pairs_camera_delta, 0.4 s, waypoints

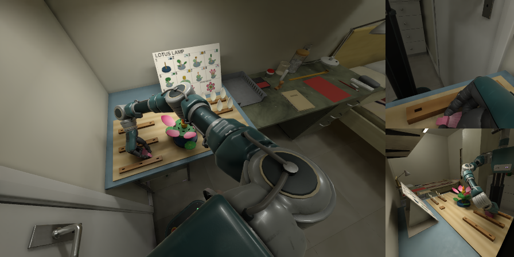R -224 125 635, 55 62 56, -32 78 -54, 4, tips 15 33 124, 16 60 125, 7 44 64, -10 41 58, -21 41 52. Base. Head -37 55. Camera 624, 0 -57 -82

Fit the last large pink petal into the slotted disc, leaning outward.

position x=+5 y=-28 z=-36 rotation rx=+1.4 ry=-0.9 rz=+4.6 grip=-4 thumb thumb_x=+1 thumb_y=+8 thumb_z=-2 index index_x=+1 index_y=-8 index_z=-3 middle middle_x=+0 middle_y=+1 middle_z=-1 ring ring_x=-1 ring_y=+1 ring_z=-1 little little_x=+0 little_y=+1 little_z=-1 | base forward=+0 left=+0 turn_left=+0.0 | head pan=+0.2 tilt=+0.0
